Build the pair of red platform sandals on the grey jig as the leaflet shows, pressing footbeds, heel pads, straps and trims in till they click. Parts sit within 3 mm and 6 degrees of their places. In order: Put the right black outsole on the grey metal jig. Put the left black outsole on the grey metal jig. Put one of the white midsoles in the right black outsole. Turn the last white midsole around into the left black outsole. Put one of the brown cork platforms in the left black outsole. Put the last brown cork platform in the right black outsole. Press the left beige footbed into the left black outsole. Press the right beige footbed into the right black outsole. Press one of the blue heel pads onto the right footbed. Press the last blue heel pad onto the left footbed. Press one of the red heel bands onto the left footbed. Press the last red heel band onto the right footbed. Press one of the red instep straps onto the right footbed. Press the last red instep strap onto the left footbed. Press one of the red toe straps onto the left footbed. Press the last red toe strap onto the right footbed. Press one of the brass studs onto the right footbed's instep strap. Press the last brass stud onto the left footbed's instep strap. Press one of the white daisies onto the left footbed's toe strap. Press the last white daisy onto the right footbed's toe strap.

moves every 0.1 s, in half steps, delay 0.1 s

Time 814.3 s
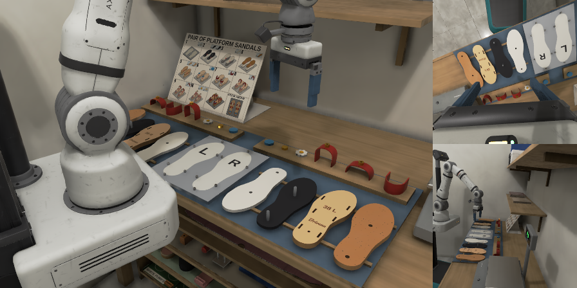C528 R542582455500600500445500583110e472473422

hold
B496500504
B487500513
B475499528
B463499543
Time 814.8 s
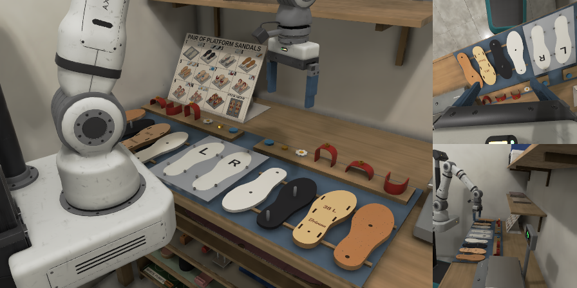C528 R539583454500600500444500583110e470473420

R496498499 B455499553
R498500502 B452499562
B452499569
B457499569
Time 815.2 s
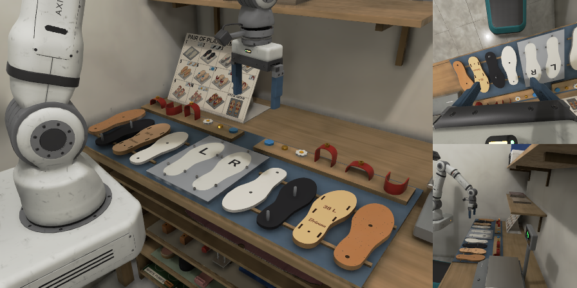C528 R518582453500600500436500577110e454473413

B467499563
B478499551
B491498535
B505498532
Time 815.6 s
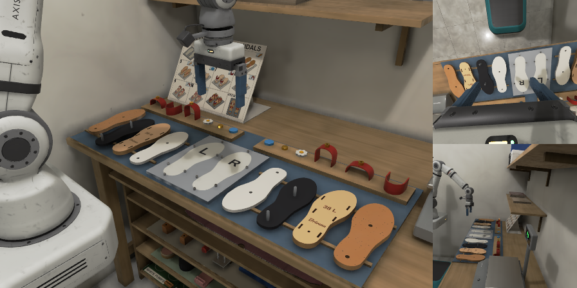C528 R501582455500600500428500570110e440473408

R504502503 B517497542
B525497558
R500500500 B531499575
B535500587
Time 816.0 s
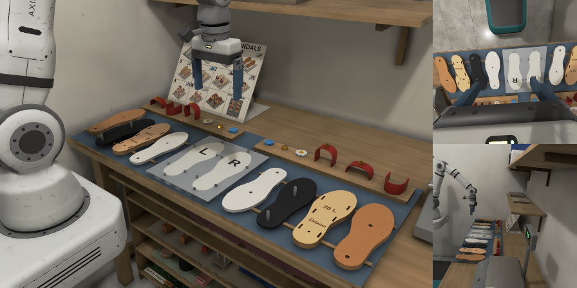C528 R500582468500600500423500564110e441473415

B533501589
B526501583
B517503562
B510506528
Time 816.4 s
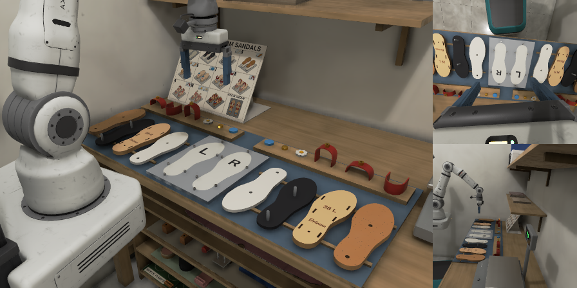C528 R492582492500600500413500550110e444473429

R500500500 B511507501
R503498494 B521508477
B531506453
R505504505 B535505430
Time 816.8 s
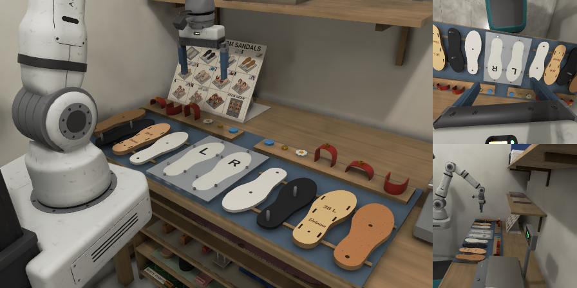C528 R492582499500600500412500547110e445473436

B535503417
R501498496 B530502418
B521500432
hold
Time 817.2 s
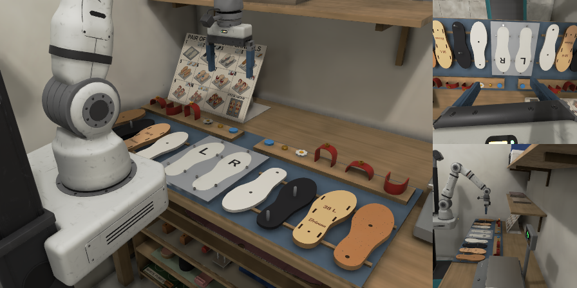C528 R511582502500600500418500558110e456473445

hold
hold
R498500502
hold
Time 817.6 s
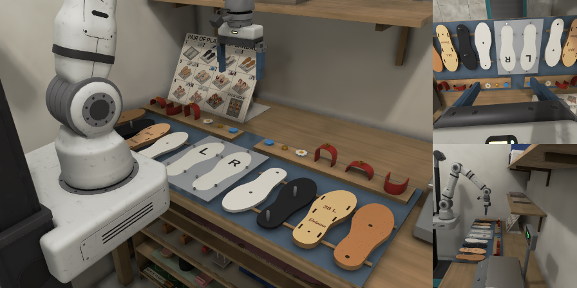C528 R516582498500600500422500562110e459473445

hold
hold
hold
hold
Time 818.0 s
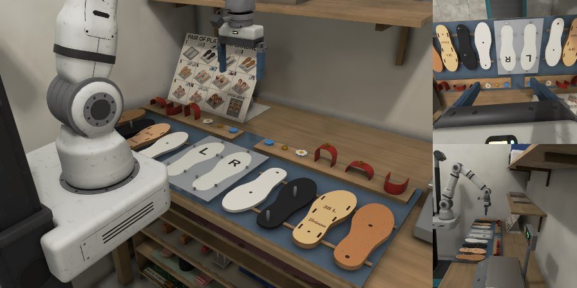C528 R516582498500600500422500563110e459473446

hold
B500500500
R500506500
R500520500e500518500
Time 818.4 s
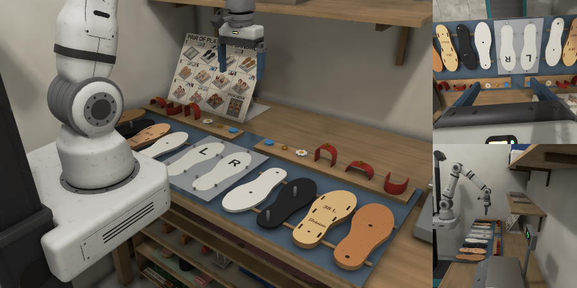C528 R516582498500600500422500563110e459473446

R500536500e500536500
R500548500e500546500
R500552500e504546503
R500548500e502544502
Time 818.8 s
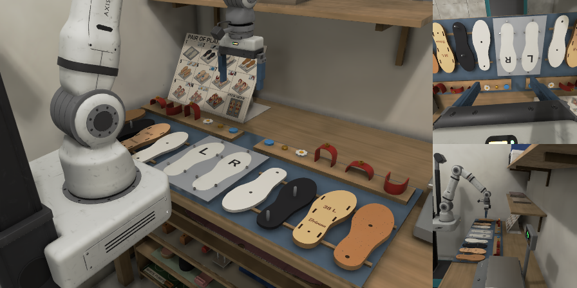C528 R516591499500600500422500563110e459479446

R500542500e500542500
R500538500e498542498
R500538500e498542498
R500530500e495540495
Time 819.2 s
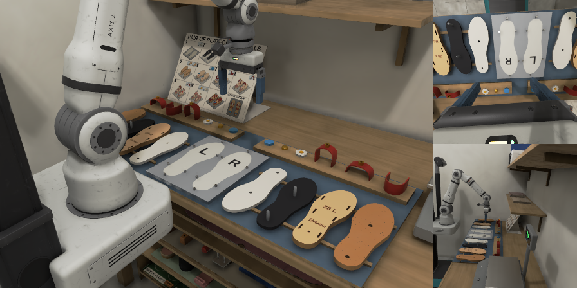C528 R516600498500600500422500563110e460488446

Re495524495
hold
R500500500
hold
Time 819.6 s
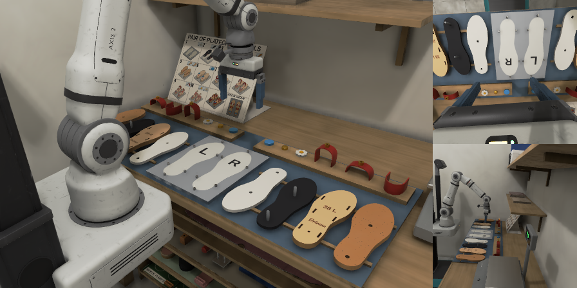C528 R516602498500600500422500563110e459493445

hold
R504508486
R510518473500502500500
R519534452
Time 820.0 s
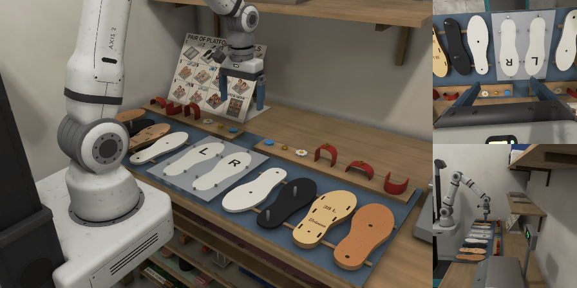C528 R516604497500600500422500563110e459493445

R526546435500502500460
R530554422500504500500
R533558418500504500500
R533558418500504498500
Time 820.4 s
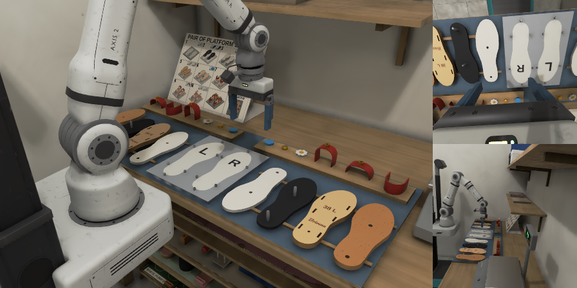C528 R522614483500600500424500565097e463494444

R533558416498504498500
R533556416498504500500
R533558418500504500500
R533558418500504498500
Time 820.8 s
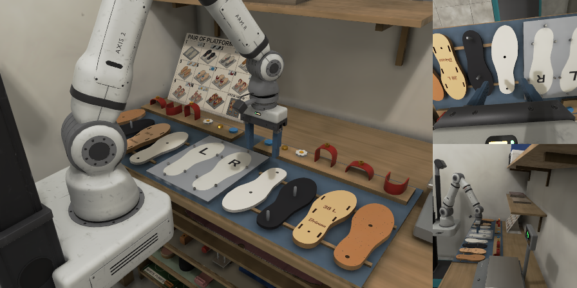C528 R529626466500600500426500567070e472496441

R533558418498504498500
R532556420498504500500
R529552426498504500500
R523538443
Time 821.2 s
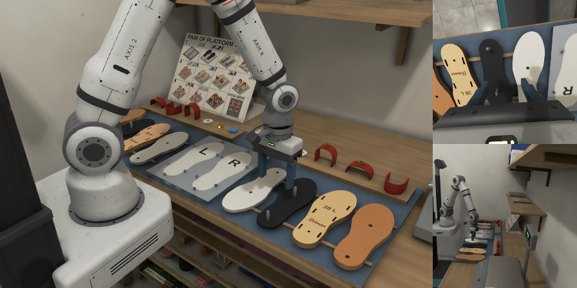C528 R535638449500600500428500569070e484501437

R516524464500502498500
R509510483
hold
R500500500498500500500
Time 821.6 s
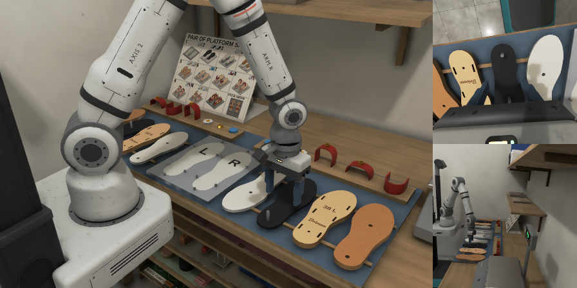C528 R538643442501600501428500570070e490505434

hold
hold
R498504502
R498510502
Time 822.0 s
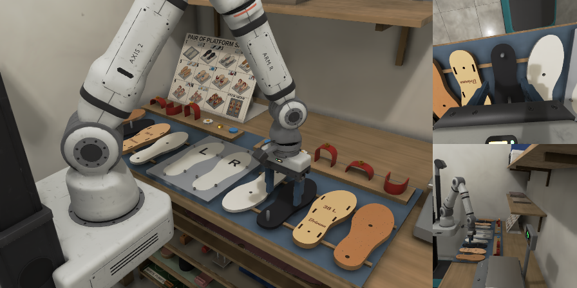C528 R538643442501600500428501570070e490505434

R498518502
R500524500
R500528500
R500528500
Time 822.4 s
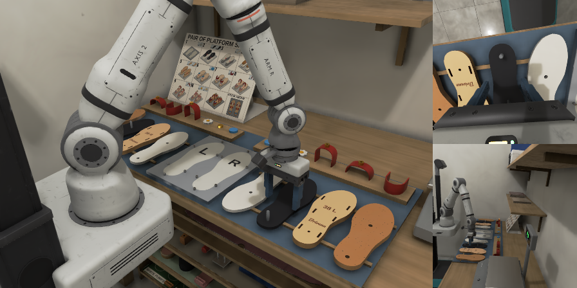C528 R538647442501600500428501570070e493506434

R502524500
R500520500
R500514500
R500508500
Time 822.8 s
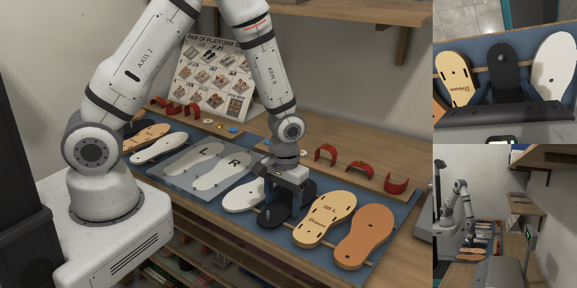C528 R538652442501600500428501570070e497510435

R500504500
hold
hold
R500500500500500500460
R500500500500500500460
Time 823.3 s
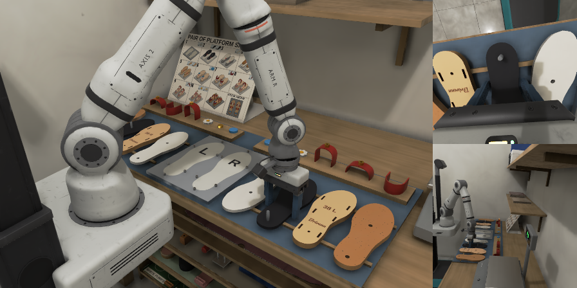C528 R538653442501600500428501570070e498510436

R500500500500500500460
R500498500500500500460
R500498500500500500490
R500498500500500500490
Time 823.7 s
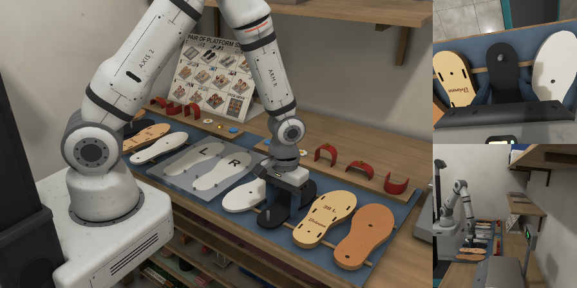C528 R538653442501600500428501570060e498510436

R500500500500500500490
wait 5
R498492502
R493484505
R479476519
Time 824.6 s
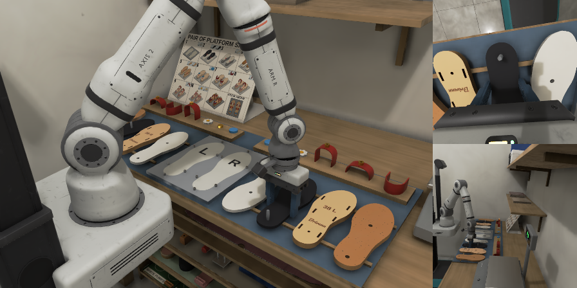C528 R538652442501600500428501570060e497510436

R462474537
R441478558
R426488572
R419496579
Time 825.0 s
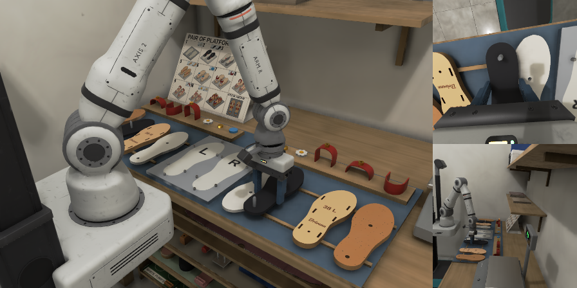C528 R528648451501600499428501570060e490506439

R419500581
R419500581
R419500579
R422502577
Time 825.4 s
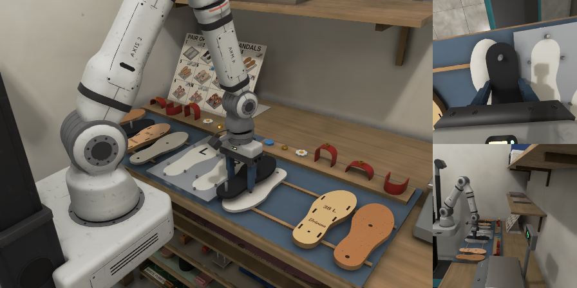C528 R512647468501600499428501570060e482503450

R426504572
R443504554
R462502535
R483502518
